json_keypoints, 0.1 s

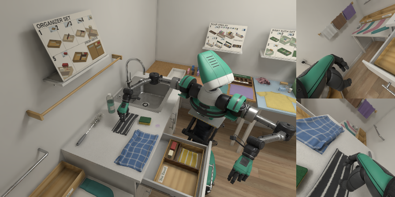R 547 -448 200, -1 1 -100, 94 33 -1, 44, tips 15 17 124, 24 76 126, 7 77 126, -10 40 66, -21 40 59. L 529 386 283, 17 0 -98, -98 1 -17, 29, tips 15 -25 124, 24 -69 125, 6 -70 125, -10 -40 66, -21 -39 60. Base. Camera 1203 375 1164, -60 -53 -59, -67 75 1
{"right": {"points": [548.4, -448.8, 320.4, 517.0, -458.3, 200.6, 577.4, -437.3, 200.2], "thumb": [14.6, 17.4, 124.3], "index": [23.8, 76.3, 125.8], "middle": [6.5, 76.5, 125.7], "ring": [-10.3, 39.8, 65.9], "little": [-21.3, 39.6, 58.8]}, "left": {"points": [508.4, 386.5, 401.0, 504.9, 386.6, 278.5, 553.5, 386.2, 287.1], "thumb": [14.6, -24.9, 124.4], "index": [23.6, -69.0, 125.3], "middle": [6.0, -69.5, 125.4], "ring": [-9.6, -39.7, 66.1], "little": [-20.9, -38.7, 59.5]}, "base": [0.0, 0.0, 0.000]}

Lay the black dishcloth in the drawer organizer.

{"right": {"points": [548.2, -449.2, 317.5, 516.9, -458.6, 197.7, 577.1, -437.7, 197.3], "thumb": [14.7, 17.2, 124.3], "middle": [6.5, 76.6, 125.6], "ring": [-10.4, 40.6, 65.4], "little": [-21.6, 39.6, 58.6]}, "left": {"points": [508.5, 386.7, 400.9, 505.0, 386.7, 278.4, 553.6, 386.3, 286.9], "thumb": [14.8, -25.4, 124.4], "index": [23.5, -68.3, 125.3], "middle": [6.0, -69.6, 125.3], "ring": [-9.7, -39.8, 65.6], "little": [-20.7, -38.7, 59.6]}}
